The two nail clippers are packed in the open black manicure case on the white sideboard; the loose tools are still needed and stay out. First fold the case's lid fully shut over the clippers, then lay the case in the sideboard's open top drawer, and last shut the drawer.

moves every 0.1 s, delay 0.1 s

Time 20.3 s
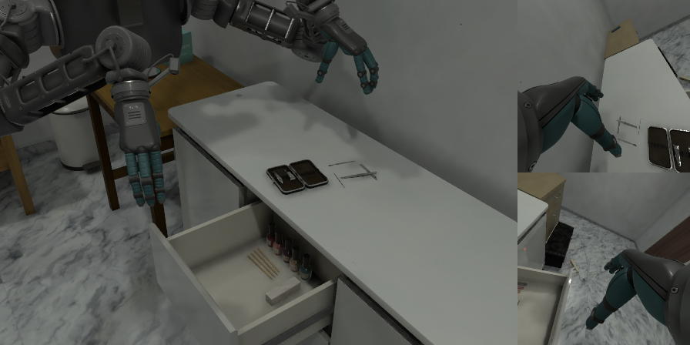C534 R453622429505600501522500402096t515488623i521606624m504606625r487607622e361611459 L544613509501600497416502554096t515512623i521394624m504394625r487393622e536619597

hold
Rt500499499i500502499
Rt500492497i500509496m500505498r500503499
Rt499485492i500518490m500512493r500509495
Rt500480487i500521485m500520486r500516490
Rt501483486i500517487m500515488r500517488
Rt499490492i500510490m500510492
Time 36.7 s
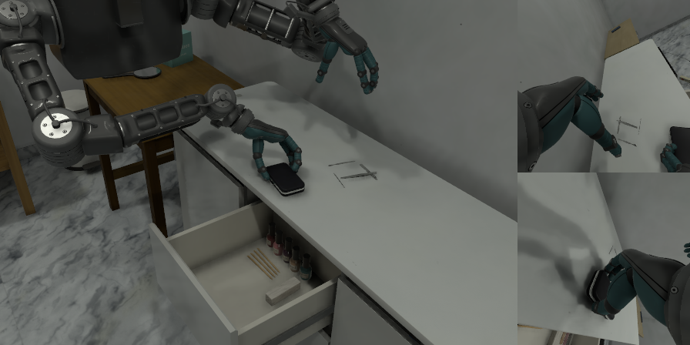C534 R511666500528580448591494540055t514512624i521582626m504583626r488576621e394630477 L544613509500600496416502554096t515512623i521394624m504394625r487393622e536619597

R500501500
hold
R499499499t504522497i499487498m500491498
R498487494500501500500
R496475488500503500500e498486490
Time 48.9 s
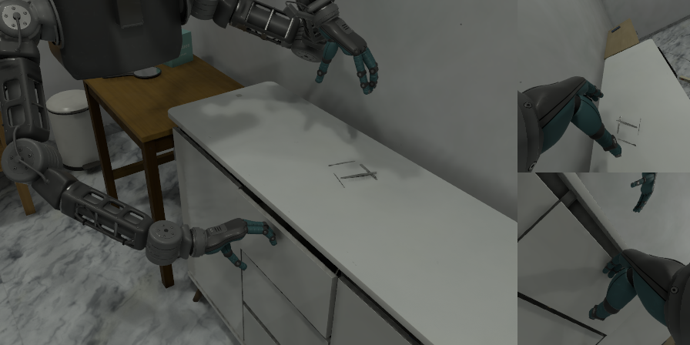C534 R496698464565575507568437538077t515501625i521595625m504592625r488593621e372650484 L544613509500600496416502554096t515512623i521394624m504394625r487393622e536619597

R506501504
R506500503
R505500502i500498500
R505500503
R506501504
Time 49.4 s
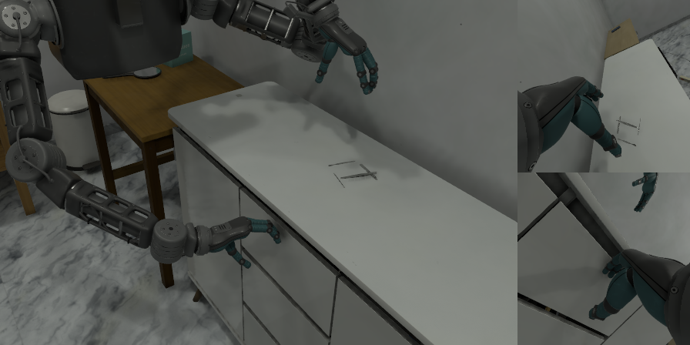C534 R499698466565575507568437537076t515501625i521592625m504592625r488593621e374650485 L544613508500600496416502554096t515512623i521394624m504394625r487393622e536619597

R506501505
R507501505
R508501506i501506500
R501500501500500500500i501508500
R501501501
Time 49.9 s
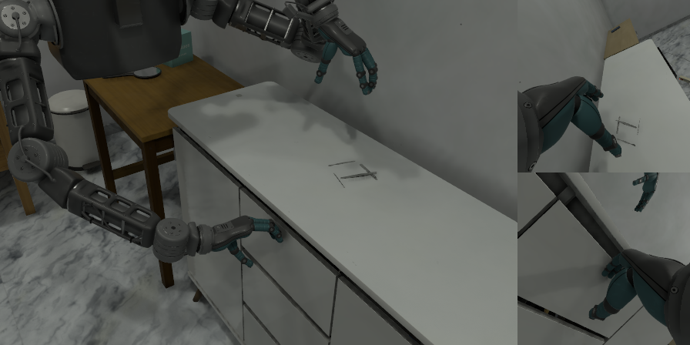C534 R500698466566575507568437537072t515501625i520586626m504591625r488593621e375650485 L544613508500600496416502554096t515512623i521394624m504394625r487393622e536619597

Ri502510499
hold
Ri502510498
Ri501510498
R502500502i501511498
R495499498
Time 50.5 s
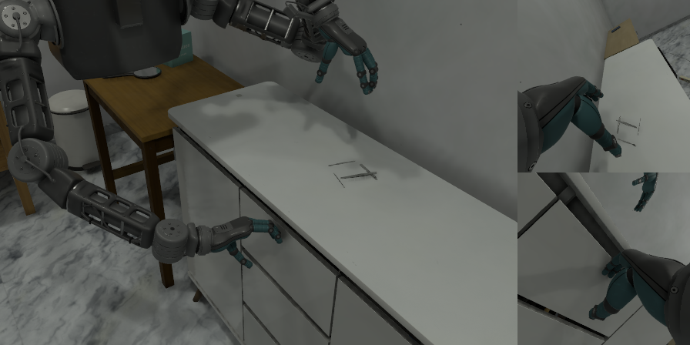C534 R499698466566575507568437537075t515501625i521589625m504592625r488593621e375650485 L544613508500600496416502554096t515512623i521394624m504394625r487393622e536619597

R487497493i501511499
R477493485i501509499
R469488479i500498501
R467483478i499493501e469491486
R472480481i499492501
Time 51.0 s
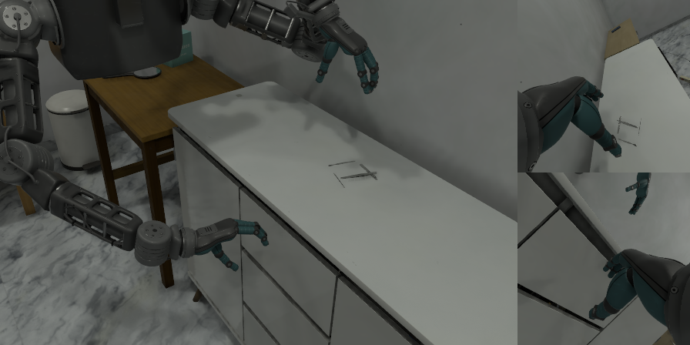C534 R489694460566575506568437537079t515501625i522599625m504592625r488593621e367650483 L544613509500600496416502554096t515512623i521394624m504394625r487393622e536619597

R480482487
R487487492
R494493496
R498497498
hold
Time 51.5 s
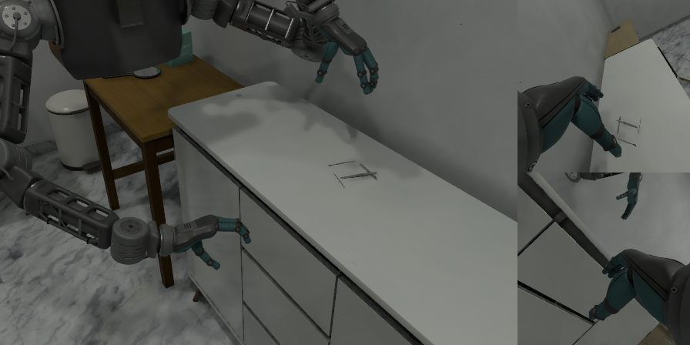C534 R482688454565575507568437537076t515501625i521593625m504592625r488593621e357646478 L544613509500600496416502554096t515512623i521394624m504394625r487393622e536619597

hold
hold
hold
hold
hold
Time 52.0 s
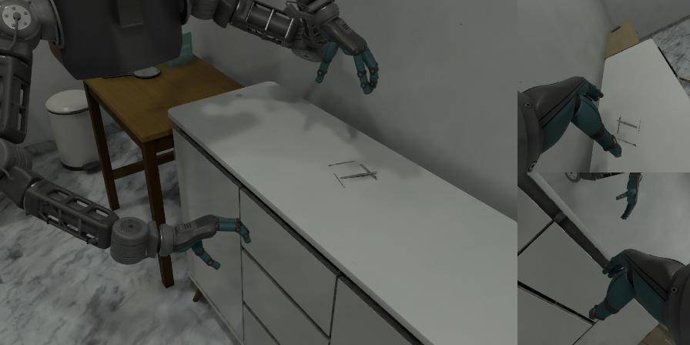C534 R482688454566575507568437537076t515501625i521593625m504592625r488593621e357646478 L544613509501600497416502554096t515512623i521394624m504394625r487393622e536619597

hold
hold
hold
hold
hold
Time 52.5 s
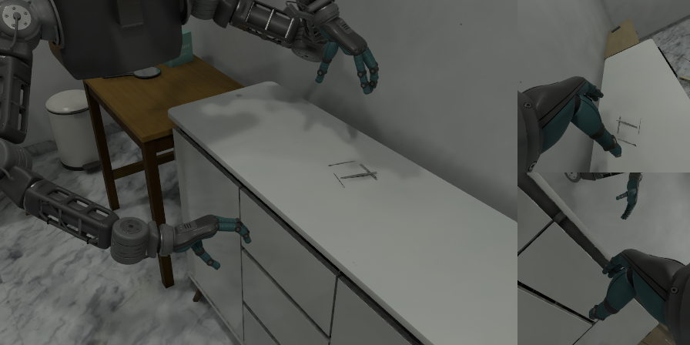C534 R482688454566575507568437537076t515501625i521593625m504592625r488593621e357646478 L544613509501600496416502554096t515512623i521394624m504394625r487393622e536619597

done
